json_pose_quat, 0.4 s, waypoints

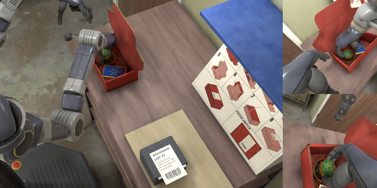R 470 212 808, 4 -2 -100, 64 77 1, 43, tips 14 18 124, 24 76 125, 6 75 126, -10 42 56, -22 42 51. L 406 335 906, -8 -24 -97, -94 34 0, 96, tips 15 12 123, 23 -106 124, 6 -106 125, -10 -40 66, -22 -39 59. Base. Camera 210 -648 1878, 24 48 -84, 90 -45 0
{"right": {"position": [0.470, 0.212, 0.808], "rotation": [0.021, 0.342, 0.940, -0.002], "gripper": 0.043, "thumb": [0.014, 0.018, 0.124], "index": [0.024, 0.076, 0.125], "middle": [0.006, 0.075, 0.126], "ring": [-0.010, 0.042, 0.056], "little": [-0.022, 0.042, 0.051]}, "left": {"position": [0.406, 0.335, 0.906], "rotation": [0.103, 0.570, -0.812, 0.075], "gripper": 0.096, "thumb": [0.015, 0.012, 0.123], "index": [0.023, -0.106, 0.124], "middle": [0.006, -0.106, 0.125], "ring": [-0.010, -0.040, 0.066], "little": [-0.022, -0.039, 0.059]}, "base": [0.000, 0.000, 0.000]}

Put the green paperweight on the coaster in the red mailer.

{"right": {"position": [0.473, 0.211, 0.786], "rotation": [0.022, 0.343, 0.939, 0.001], "gripper": 0.028, "thumb": [0.014, 0.037, 0.120], "index": [0.023, 0.070, 0.124], "middle": [0.006, 0.063, 0.122], "ring": [-0.010, 0.042, 0.057], "little": [-0.021, 0.041, 0.051]}, "left": {"thumb": [0.015, 0.012, 0.124], "little": [-0.021, -0.039, 0.058]}}
